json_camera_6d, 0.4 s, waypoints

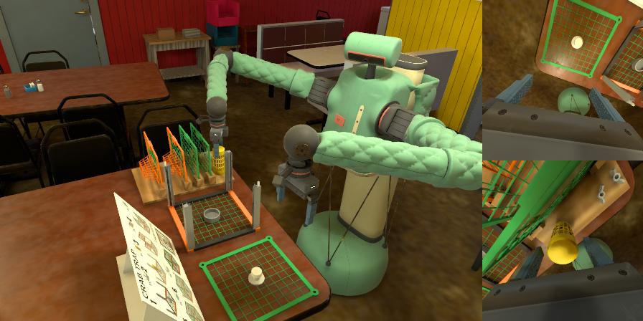R -102 -47 1544, 0 85 52, 11 -52 85, 78. L 149 132 961, 0 85 53, -55 -44 71, 110. Camera 903, 0 -85 -53
{"right": {"position": [-0.102, -0.047, 1.544], "rotation": [-0.994, -0.060, 0.095, 0.112, -0.520, 0.847], "gripper": 0.078}, "left": {"position": [0.149, 0.132, 0.961], "rotation": [-0.835, 0.288, -0.469, -0.550, -0.440, 0.709], "gripper": 0.110}}

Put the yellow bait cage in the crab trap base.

{"right": {"position": [-0.101, -0.041, 1.548], "rotation": [-0.994, -0.060, 0.095, 0.112, -0.521, 0.846], "gripper": 0.038}, "left": {"position": [0.149, 0.132, 0.961], "rotation": [-0.834, 0.289, -0.470, -0.551, -0.439, 0.709], "gripper": 0.110}}
